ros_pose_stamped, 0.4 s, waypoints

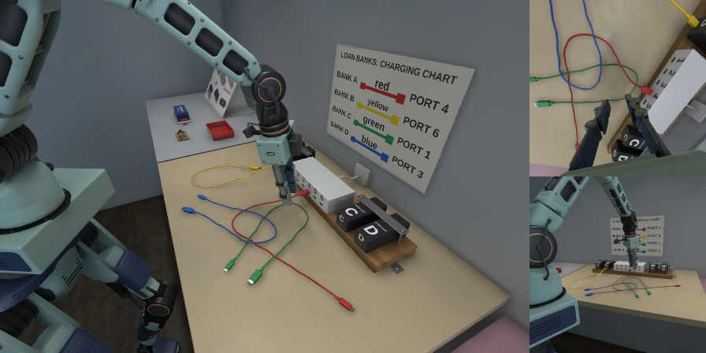R 588 146 958, 19 7 -98, 30 94 13, 35. Base. Camera 573 -384 1368, -7 82 -56, 100 7 -3
pose: {position: {x: 0.5883, y: 0.1458, z: 0.9584}, orientation: {x: 0.158, y: 0.982, z: 0.050, w: 0.089}}
gripper: {position: 0.0349}
base: {forward: 0.0000, left: 0.0000, turn_left: 0.000}

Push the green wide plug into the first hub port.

pose: {position: {x: 0.5712, y: 0.1002, z: 0.9548}, orientation: {x: 0.387, y: 0.921, z: 0.017, w: 0.048}}
